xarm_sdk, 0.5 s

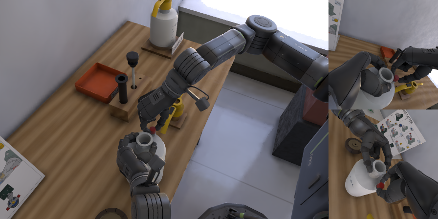R 491 32 196, 0 0 -100, 63 78 0, 6, tips 16 32 124, 16 61 125, 7 45 63, -10 43 56, -22 42 51. L 489 86 200, 6 -91 -42, -100 -7 0, 37, tips 15 -21 124, 23 -72 125, 6 -74 125, -10 -43 56, -22 -42 51. Base. Camera 299 421 821, 24 -58 -78, -89 -45 6
right.set_servo_cartesian([491.5, 31.9, 195.5, 179.7, 0.0, 141.2])
right.set_gripper_position(50)
right.move_thumb(16.4, 32.4, 123.8)
right.move_index(16.3, 61.0, 124.8)
right.move_middle(6.5, 45.2, 62.9)
right.move_ring(-10.2, 42.9, 56.1)
right.move_little(-21.8, 41.8, 50.6)
left.set_servo_cartesian([489.2, 85.8, 199.9, 179.7, -65.1, -85.9])
left.set_gripper_position(331)
left.move_thumb(15.1, -20.6, 124.1)
left.move_index(23.4, -72.3, 125.1)
left.move_middle(6.0, -73.7, 125.0)
left.move_ring(-10.0, -43.1, 55.6)
left.move_little(-21.8, -41.6, 50.7)
base.move(0.0, 0.0, 0.0)

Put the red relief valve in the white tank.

right.set_servo_cartesian([490.8, 32.4, 195.2, 180.0, -0.1, 101.5])
right.set_gripper_position(0)
right.move_thumb(18.2, 47.4, 118.8)
right.move_index(18.5, 45.7, 119.7)
right.move_middle(6.5, 45.3, 63.0)
right.move_ring(-10.5, 42.3, 56.0)
right.move_little(-21.3, 41.4, 50.7)
left.set_servo_cartesian([489.1, 85.7, 199.9, 179.5, -65.1, -85.8])
left.set_gripper_position(201)
left.move_thumb(18.5, -56.5, 112.0)
left.move_index(21.5, -53.9, 120.1)
left.move_middle(5.5, -55.1, 118.2)
left.move_ring(-10.4, -42.6, 55.7)
left.move_little(-21.3, -41.1, 51.6)
base.move(0.0, 0.1, 0.0)
